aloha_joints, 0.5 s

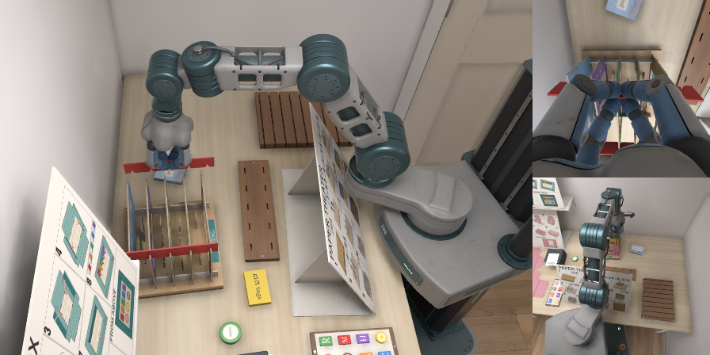R joints 42 -19 29 75 0 73 -143, 603 -295 1017, 5 -2 -100, -49 87 -4, 3, tips 0 -11 156, 11 0 156, 0 11 157, -11 0 156. Torso joints 589. Base. Camera 776 471 2017, -29 -52 -80, -91 40 7
[0.742, -0.333, 0.505, 1.311, 0.004, 1.272, -2.500, 0.02, 0.000, -0.011, 0.156, 0.011, 0.000, 0.156, 0.000, 0.011, 0.157, -0.011, 0.000, 0.156, 0.589, 0.000, 0.000, 0.000]

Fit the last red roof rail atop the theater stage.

[0.727, -0.336, 0.533, 1.301, 0.010, 1.231, -2.488, 0.00, 0.000, 0.005, 0.146, -0.014, 0.000, 0.138, 0.000, -0.016, 0.138, 0.015, 0.000, 0.138, 0.589, 0.000, 0.000, 0.000]
